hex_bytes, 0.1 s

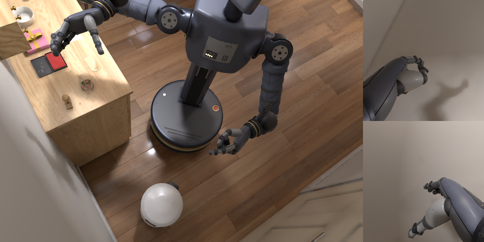R -180 663 461, 8 14 -99, -99 -5 -9, 96, tips 15 -12 123, 21 106 124, 4 106 125, -13 107 122, -28 104 102. L 238 867 297, -98 18 11, 15 24 96, 0, tips 33 -80 95, 29 -111 121, 5 -41 66, -10 -37 63, -23 -37 58. Camera 2071, 14 92 37, 99 -15 0

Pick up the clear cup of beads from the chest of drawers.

7F080280380080080000080082680D8007DA80D8007DA8008007DA8008007E780D800800800800800800FFF8008008008008008008007FF7EF7FE7F67D1800800800
